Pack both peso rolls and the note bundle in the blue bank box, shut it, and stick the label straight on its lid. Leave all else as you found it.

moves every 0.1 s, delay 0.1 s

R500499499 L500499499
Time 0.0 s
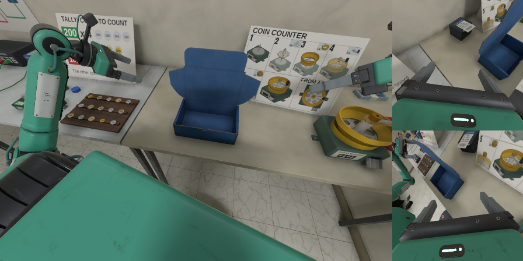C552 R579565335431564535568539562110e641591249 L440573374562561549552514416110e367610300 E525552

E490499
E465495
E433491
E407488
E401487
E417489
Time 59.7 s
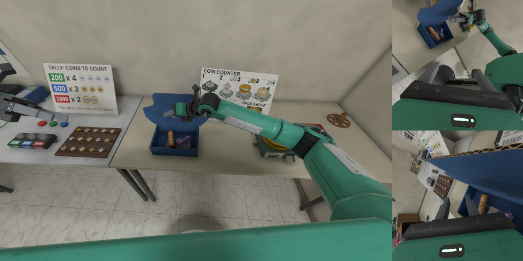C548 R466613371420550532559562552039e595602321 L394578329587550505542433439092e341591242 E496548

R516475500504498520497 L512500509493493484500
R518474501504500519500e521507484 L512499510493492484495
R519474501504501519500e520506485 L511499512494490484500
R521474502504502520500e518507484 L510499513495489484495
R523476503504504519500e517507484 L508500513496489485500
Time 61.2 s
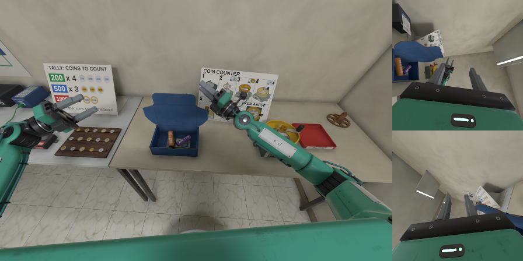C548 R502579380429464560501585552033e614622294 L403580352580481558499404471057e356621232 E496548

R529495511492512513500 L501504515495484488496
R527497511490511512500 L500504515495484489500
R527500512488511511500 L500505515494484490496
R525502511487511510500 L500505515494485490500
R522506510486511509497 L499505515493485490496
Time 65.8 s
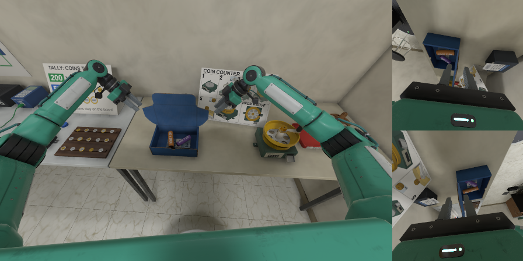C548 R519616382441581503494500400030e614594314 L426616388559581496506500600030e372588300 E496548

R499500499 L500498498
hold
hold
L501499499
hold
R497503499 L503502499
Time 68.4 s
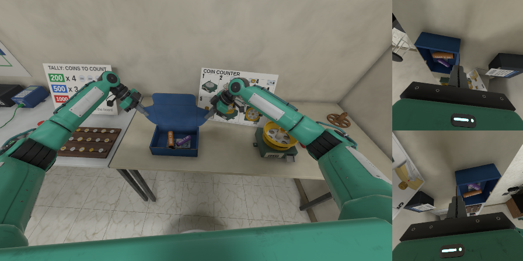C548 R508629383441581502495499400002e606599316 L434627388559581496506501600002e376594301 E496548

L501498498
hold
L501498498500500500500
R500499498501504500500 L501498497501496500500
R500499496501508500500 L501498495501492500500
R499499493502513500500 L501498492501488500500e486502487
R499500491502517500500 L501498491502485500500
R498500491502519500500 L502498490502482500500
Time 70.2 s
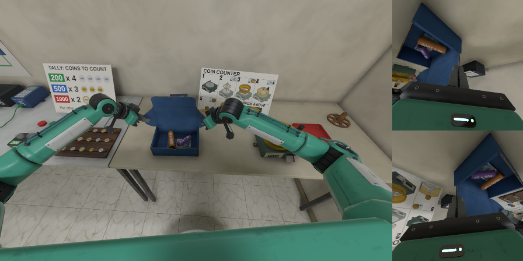C548 R505629374461576551426507433002e610608309 L436627378544577547434492575002e358599278 E496548

R493502493505517502500 L508501492504484497500
R493503493505517502500 L509501492505484496500
R493503493506516502500 L509501492505484496500
R492503493506516502500 L509501492505485495500
R492503494506516502500 L509502492505485495500
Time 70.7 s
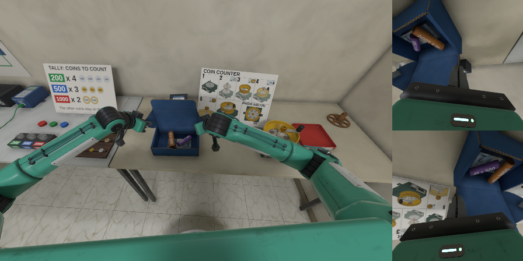C548 R502631371477569568409508460002e601617308 L439629374530570565414491549002e358604274 E496548

R492504494506515503500 L510502493506485495500
R492504494506515503500 L510502493506485494500
R492504494507515503500e475514499 L510502493506485494500
R492505495508515503500e476513498 L510503493507486493500
R492507494509513504500e478514496 L510504493509487493500
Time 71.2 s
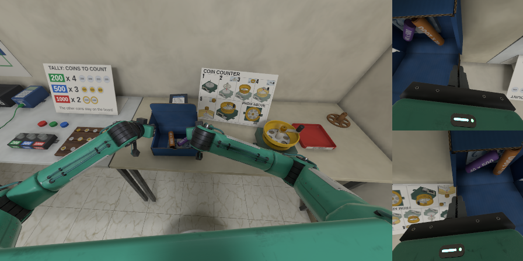C548 R498632368495560580401504491002e589625307 L442630371512561579402494520002e365616271 E496548

R493507494511512503500e481513494 L509505493511489493500
R494509493513509502500 L508506492513492493500
R495510492514505501500 L506507492514496494500e508519477
R497512492516502499500 L504509492516499496500e503516474
R498513493517499497500 L503510492518501497500
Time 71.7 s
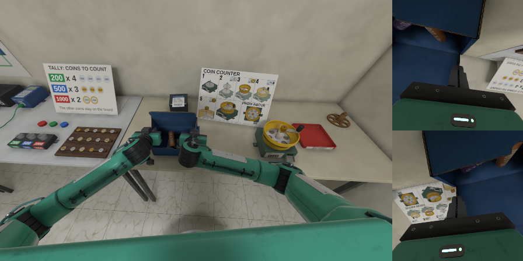C548 R495636366509542590401496512002e581632303 L444634369500542591400502499002e373630263 E496548

R498513494515498496500 L503509493516503498500
R499510495511498497500 L503507494512503499500
R499506497506499497500 L504503495506503500500
hold
R499502499500499498500 L504499497500503499500
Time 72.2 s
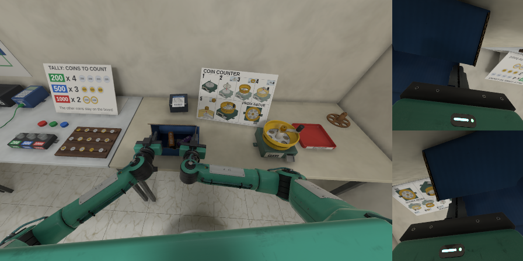C548 R495640363509519598401495510002e583635299 L444639367500519598400503500002e375636252 E496548

hold
L504499498
R499502499500499498514 L504499498
hold
hold
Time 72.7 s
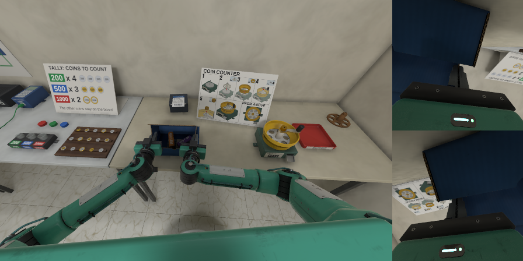C548 R495641363509519598401495510010e583635299 L444639366501519598400503500002e375636252 E496548

hold
R500499498
R500496488500501500500e499501500
R501493476499500500503e501502497
R505487472496496498500e512498497
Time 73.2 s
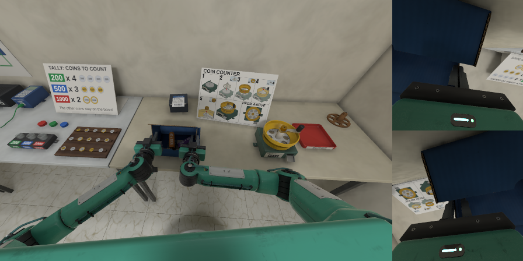C548 R495640360509519598401496510018e583635299 L445639366503520598400504502002e374636252 E496548

R512483475493491494503e524491500
R517481483490488492500
R518483490489487491505
R516482493489487491500
R514482494490487491504
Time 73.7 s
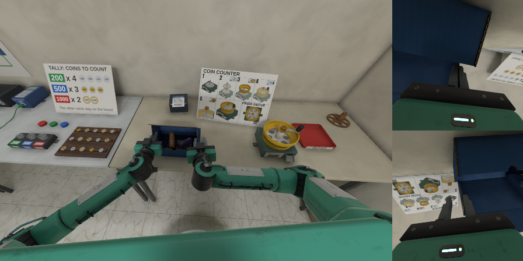C548 R501632351495533594401508491027e595630300 L445639366503520598400503502002e374636252 E496548

R510482495489487491500
R506482497489487491505e517473514
R500481498489487491500e511472518
R497481499489487491506
R496480500489487491500
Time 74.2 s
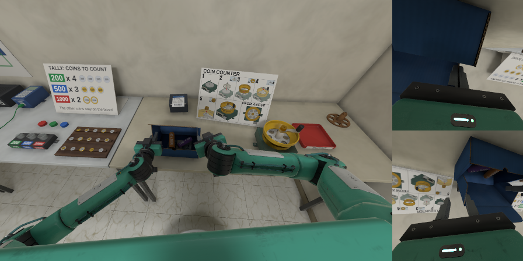C548 R504623350480553583408520465043e605617306 L445639366503520598400503502002e374636252 E496548

R496480499489487491505
R496480499489487491500
R496481499488487491506
R494482501488487491500
R492483503489487491504
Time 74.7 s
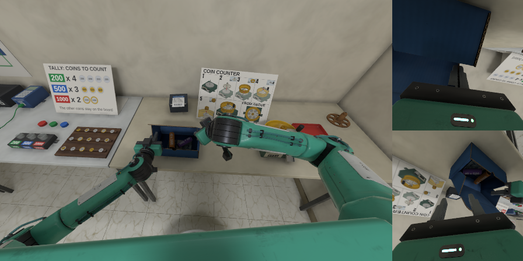C548 R502613350473572564423525441054e606604315 L445639366503520598400503502002e374636252 E496548

R490486507489487491500
R487489510489487491504
R483492515489487491500
R480493519489487491504
R478495522489487491500
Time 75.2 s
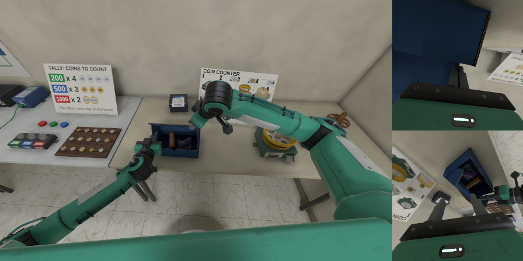C548 R495608355474587542444522420066e598593324 L445639366503520598400503502002e374636252 E496548

R478495522489487491504
R478495522489488491500
R478496521489488491500
R478498518489488491500
R477500514490488492500
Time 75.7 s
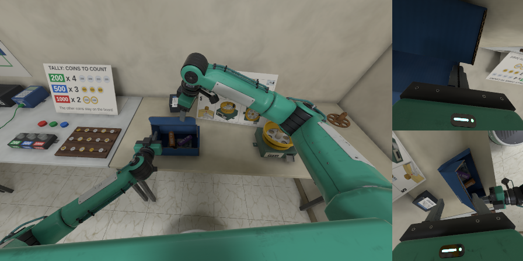C548 R484606366483597517469511406071e580584332 L444638367501520598400503500002e374636252 E496548

R477502509490488492500
R478504504490488492503e462480507
R479507498491489492500e466479505
R482509494493490493500e470483503
R489514487496494496500e487491501
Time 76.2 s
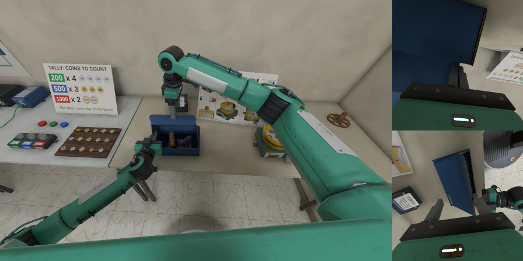C548 R472608368497600495492495400074e561574336 L445638366501520598400502501002e374636252 E496548

R496519482e502499500
R500523481500500500500e506508499
R501526483e505515498
R501527489e502516498
R501528494e503516497
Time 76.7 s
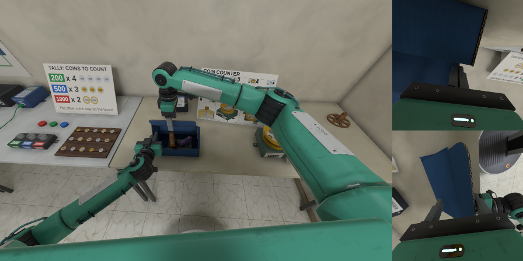C548 R470619360500600493496493400074e559575336 L445639366502519598400502501002e375636251 E496548

R501524501501501500500
R502521506503500500492
R501515508507500500500
R502514509511500499476
R502514512515500499500
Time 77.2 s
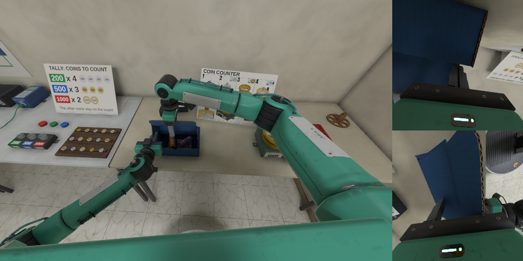C548 R470628362500600499495499400058e559580336 L445639367502518598400502501002e375636252 E496548

R503516516517501499484
R503516516515502499500
R504517516512503499500
R504516512507503499500
hold
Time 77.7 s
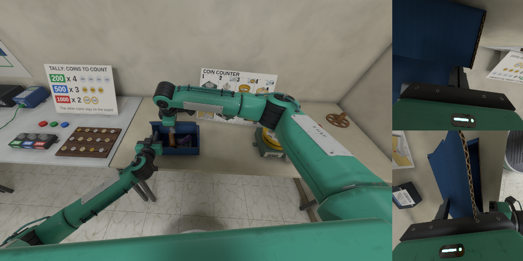C548 R470628366500597524497524403040e561578337 L444640369500518598400501500002e375637253 E496548

hold
R503517508500502499507
hold
hold
R503515507
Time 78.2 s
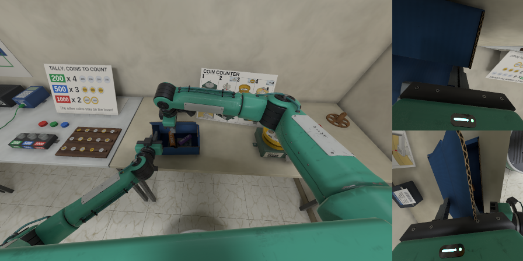C548 R470629366499597524497524403039e562578337 L444640369499518598400501499002e375637253 E496548

hold
hold
hold
hold
R503508502496503499510
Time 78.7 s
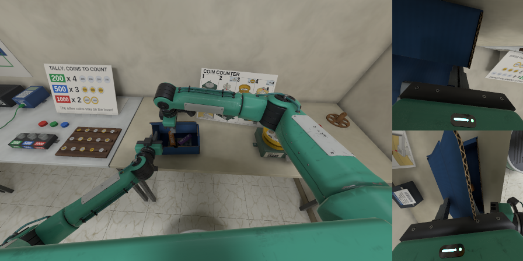C548 R470629366499597525497525403039e562578336 L444640368499519598400501499003e376637253 E496548

R503502498491503498520
R502495494487502499500
R501489490484501500512
R501482486484501500500
R501475486486501500500e492491502
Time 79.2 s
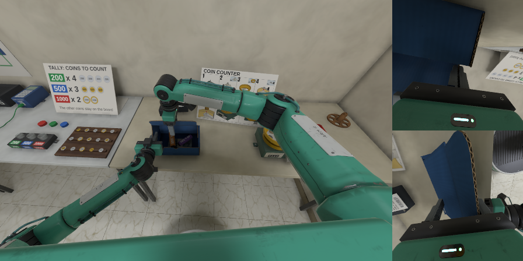C548 R470625362499600505496505400071e561578335 L445639366501520598400502501002e375636252 E496548

R500468489491501500500e493484503
R500463494495500500500
R501459497
R502462501e496472503
R502478512e497474502
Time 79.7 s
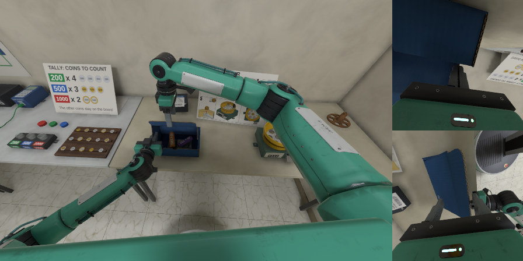C548 R470608359499600493495493400071e559571336 L445639366502520598400503502002e374636251 E496548

R503497523e494486501
R503509526
R503509523
R502506513
hold
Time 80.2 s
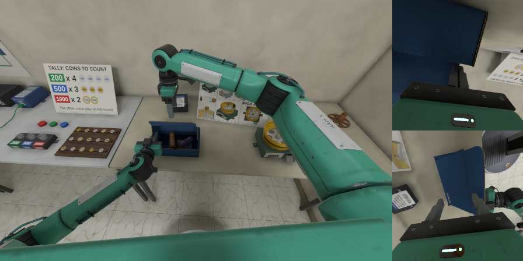C548 R471607370500600492495492400071e557565337 L445639366502520598400503502002e374636251 E496548

hold
R501499499
R501500498
R502504492
R503508485501500500500
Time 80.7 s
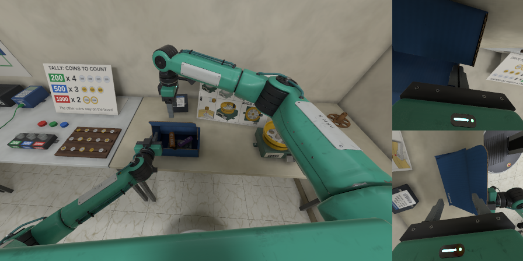C548 R471608370500600493495493400071e556565337 L445639366502520598400503502002e374636251 E496548

R503511481
R502512480501500500500
R501515482
R500518484
R501521487
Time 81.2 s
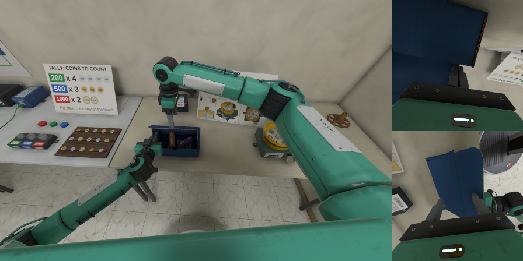C548 R471615361500600494495494400071e560569337 L445639366502520598400503502002e374636251 E496548

R501523489500500500503e502511499
R501524493500500500503
R501524497
R502523503502500500500
R502522506503500499492
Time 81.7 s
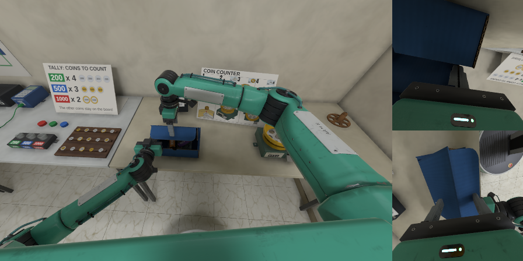C548 R471625359499600494495494400074e561574336 L445639366503519598400503502002e374636251 E496548

R502517508507500499500
R502511509511500500482
R502508509514500500500
R502507507515499499490
R502505508514500499490
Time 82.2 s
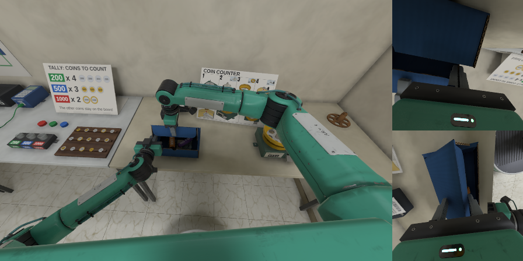C548 R471631364500599511495511401041e563576336 L445639366503520598400504502002e374636251 E496548

R501504506511500499496
R501502505
hold
hold
hold
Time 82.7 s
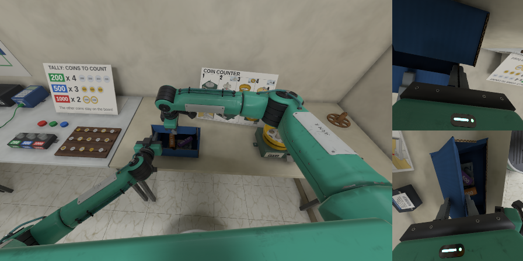C548 R471632366501597523495523403037e563575336 L445639366503521598400503502002e374635252 E496548

hold
hold
R501499499 L501499499500500500500
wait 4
L501499499500500500510
hold
hold
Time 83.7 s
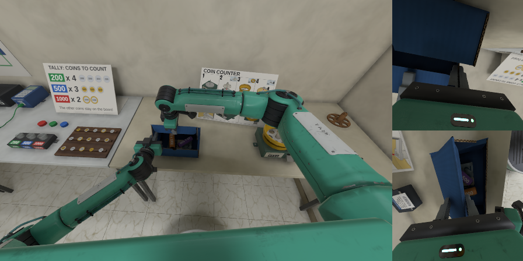C548 R471632365501597523495523403037e563575336 L445639366503521598400503502008e374635252 E496548

hold
L501498496
L501496487
L500493476
L500491466
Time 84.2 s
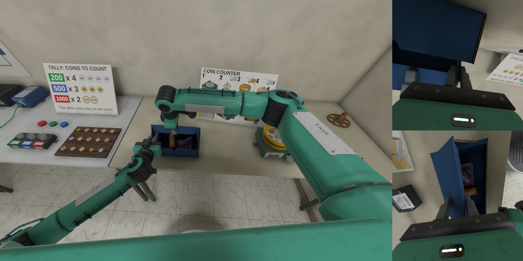C548 R471632365501597523495523403037e563575336 L445638363503521598400503502012e373635251 E496548

R501500498501500500500 L497488463501500500505e486493479
R501503497505500500500 L488483468
R501507495510501500500 L477478477500500500508
R501511492515501499500 L468473488
R501514491517501498504 L466473496500500500505
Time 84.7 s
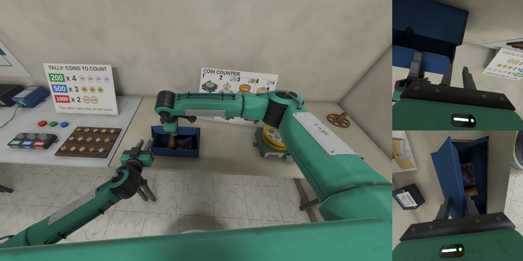C548 R471633365501594533494533406037e564576336 L438630348503521598400503502025e364629240 E496548

R501515490516501499500 L472478500e474469496
R501515491513500499504 L481485500e482477498
R501515491510500499500 L491491500
R501513492 L498496499
R501509492497500500500
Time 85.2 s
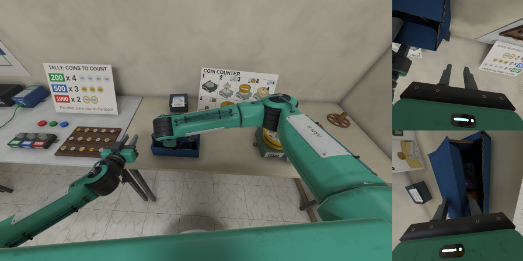C548 R471640361504583555495556417047e562578336 L427621348503521598400503502030e353616238 E496548

R501506493490500501506
R501504492486500501500
R501503494485500501500
R501502494485500501500
R501501495485501502503e501500500
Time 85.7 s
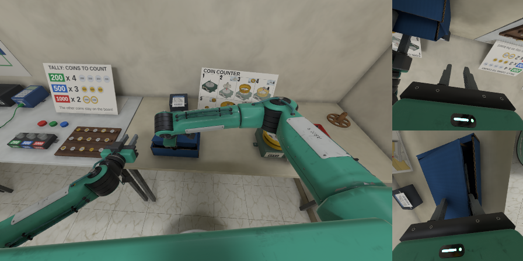C548 R471642358503592540495540408054e563581335 L427621348503521598400503502030e353616237 E496548

R501501495486500502500e501500500
R501501496486500501507e500504499
R501502494487500501500
R501503494489501501512
R500506491492500501500
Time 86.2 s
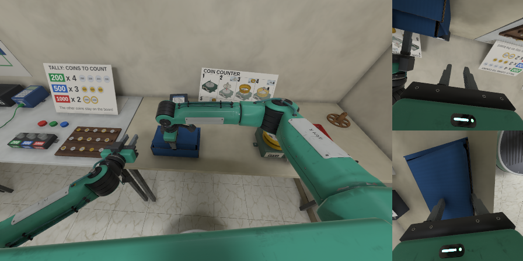C548 R471643356501598518494518402075e563582335 L427622348503521598400503502030e353616237 E496548

R500507491
R501505493498500500500
hold
hold
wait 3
L501500500
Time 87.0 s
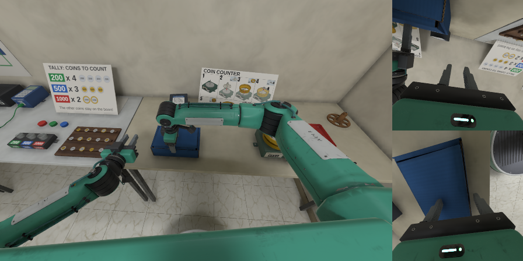C548 R471645353501599513494513401078e563584334 L427622348503521598400503502030e353616237 E496548

hold
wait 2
R501501498
R501503498
R501505498
R501507498
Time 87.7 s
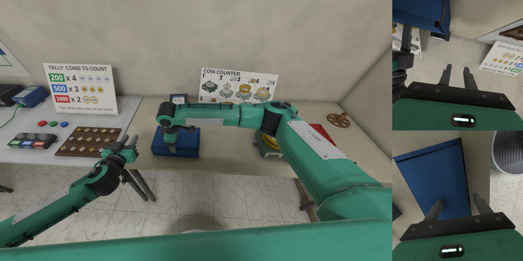C548 R471645354501599513494513401078e563584334 L427622348503521598400503502030e353616237 E496548

R501507499
R501507499
R501507499
R501507499
R501499500500500500500
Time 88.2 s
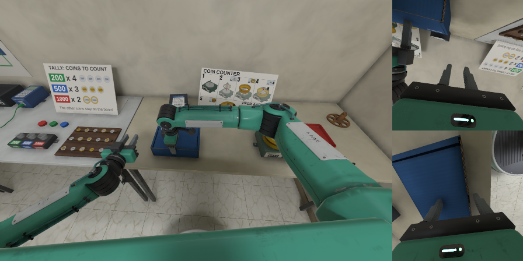C548 R471648354501599513494513401078e563586334 L427622348503521598400503502030e353616238 E496548

R501499499499500500500
hold
hold
hold
hold
R501488499499500500500 L503500506499502504500
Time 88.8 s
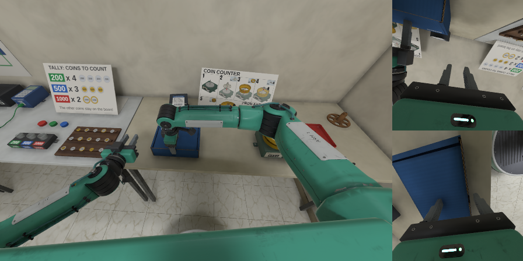C548 R471648353501599513494513401077e563586334 L427622348503521598400503502030e353616237 E496548

R501475499 L505502515497503508500
R502460500 L508503525495505512500
R506455501501499501500 L511505530494507514504
R521458505506497502500 L513506532494508516500
R537468510511495502500e542480499 L514506530494508516503
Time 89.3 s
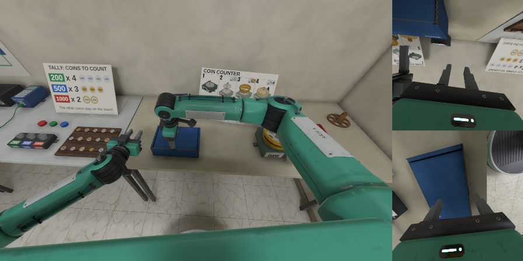C548 R472634354500599513494513401077e565579335 L430623357506527596401489509034e354615247 E496548

R546474513513495503500e551482495 L515506529494508516500
R547476514513495503500e553485491 L515506528494508516503
R547478514513495503500e554488487 L514506527494508516500
R547479514514496502500 L514505526494507516503
R548479514513497501500 L514505525494508516500
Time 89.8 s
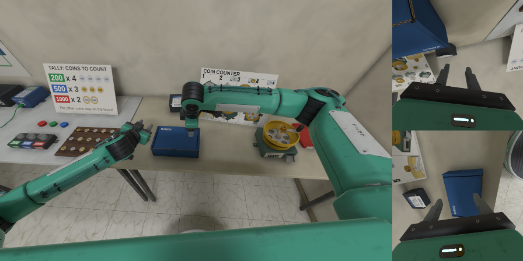C548 R493620361493594534501534406077e590570332 L436627373509540591411463525040e359612266 E496548

R548479515512498501500 L516505525495508516503
R548480515511500500500 L516504525495508516500
R549480514511502499500 L516504524495508516504
R548478514510503498500e538490476 L515503524496508517500
R548477513508503498500e533487476 L516503523496508517503
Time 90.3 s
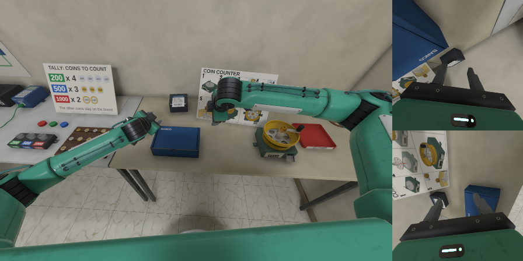C548 R518609369491584553503554416077e614566321 L444630387508552585429443542050e366608283 E496548

R546475512507503497500 L517501523496508516500
R544475511506503497500 L517501524496508516504
R535477509504502498500 L518499525497508516500e524483531
R525483505502501499500 L518498524497508517503
R513490502 L518497524497508517500
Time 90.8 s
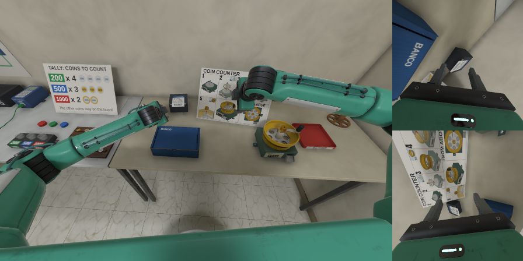C548 R540597376497577563502563423077e630560308 L452632400504559580456429555057e377601299 E496548

R504495500 L519496524497508516500
L520497525498508516500
R499499499 L519500525498508516500
L516503521498506514500
L512505516499504510500
